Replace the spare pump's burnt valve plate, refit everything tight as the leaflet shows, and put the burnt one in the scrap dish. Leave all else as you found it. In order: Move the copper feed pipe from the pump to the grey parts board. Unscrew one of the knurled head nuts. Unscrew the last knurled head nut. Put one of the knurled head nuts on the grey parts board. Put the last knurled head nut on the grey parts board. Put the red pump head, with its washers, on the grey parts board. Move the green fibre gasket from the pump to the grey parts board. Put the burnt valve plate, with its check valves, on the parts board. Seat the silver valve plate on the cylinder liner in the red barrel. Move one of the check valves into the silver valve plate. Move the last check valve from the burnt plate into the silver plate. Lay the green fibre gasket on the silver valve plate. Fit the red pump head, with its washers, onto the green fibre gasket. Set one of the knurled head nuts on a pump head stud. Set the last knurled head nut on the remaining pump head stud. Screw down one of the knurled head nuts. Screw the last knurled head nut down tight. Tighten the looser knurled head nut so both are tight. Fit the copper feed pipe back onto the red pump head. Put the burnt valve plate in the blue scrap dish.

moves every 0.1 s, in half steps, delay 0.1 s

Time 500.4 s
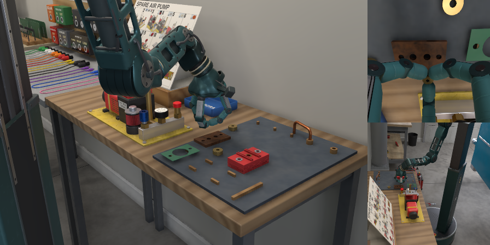C522 R511604506500600500401500490010t500489636i508504636m482510636e472552442

R447420540i497499498
R447420540i497499498m504498498
R447422540
R447422540500498500500i497499498m504497497
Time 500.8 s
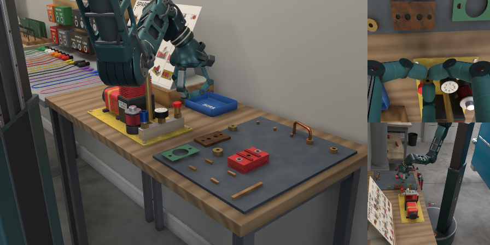C522 R499586514500600500401500490010t500489636i508504636m483510636e469548451

R446424540i497499498
R439434544499498503500i497499498m503498498
R432448551499498503500i498499499
R426468557
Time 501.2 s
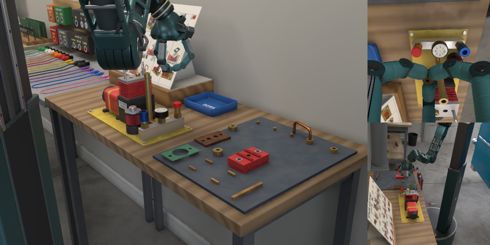C522 R486572524500600500401500488010t500489636i508504636m483510635e465542463

R421482561500498500500
R418492559
R418496559501498502500
R423502556501498502500
